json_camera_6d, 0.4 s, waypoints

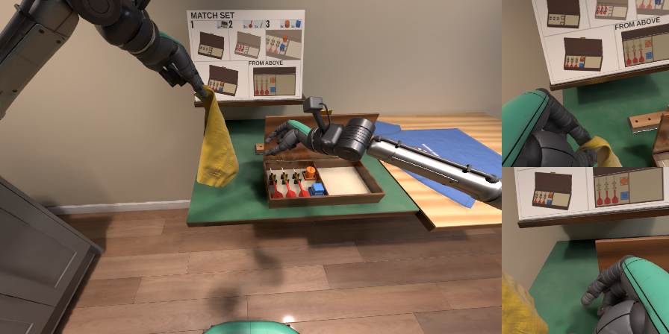R 50 -59 507, -73 40 56, 9 -75 66, 21, tips 15 22 124, 15 72 125, 6 44 73, -10 41 65, -21 39 60. L -109 -172 405, 46 56 69, 23 68 -70, 0, tips 13 -42 124, 16 -54 126, 7 -45 63, -10 -43 56, -22 -42 51. Base. Head 0 39. Camera 511, 0 -72 -70
{"right": {"position": [0.050, -0.059, 0.507], "rotation": [-0.680, -0.529, -0.508, 0.090, -0.748, 0.657], "gripper": 0.021, "thumb": [0.015, 0.022, 0.124], "index": [0.015, 0.072, 0.125], "middle": [0.006, 0.044, 0.073], "ring": [-0.010, 0.041, 0.065], "little": [-0.021, 0.039, 0.060]}, "left": {"position": [-0.109, -0.172, 0.405], "rotation": [0.857, -0.482, -0.180, 0.234, 0.676, -0.698], "gripper": 0.000, "thumb": [0.013, -0.042, 0.124], "index": [0.016, -0.054, 0.126], "middle": [0.007, -0.045, 0.063], "ring": [-0.010, -0.043, 0.056], "little": [-0.022, -0.042, 0.051]}, "base": [0.000, 0.000, 0.000], "head": [-0.006, 0.674]}

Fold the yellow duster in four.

{"right": {"position": [0.052, -0.029, 0.507], "rotation": [-0.482, -0.703, -0.523, 0.242, -0.680, 0.692], "gripper": 0.021, "thumb": [0.015, 0.022, 0.124], "index": [0.015, 0.072, 0.125], "middle": [0.006, 0.043, 0.074], "ring": [-0.010, 0.040, 0.066], "little": [-0.021, 0.039, 0.060]}, "left": {"position": [-0.109, -0.172, 0.405], "rotation": [0.858, -0.482, -0.179, 0.234, 0.677, -0.698], "gripper": 0.000, "thumb": [0.018, -0.064, 0.115], "index": [0.021, -0.031, 0.115], "middle": [0.007, -0.045, 0.063], "ring": [-0.010, -0.043, 0.056], "little": [-0.021, -0.041, 0.051]}, "base": [0.000, 0.000, 0.000], "head": [-0.007, 0.674]}
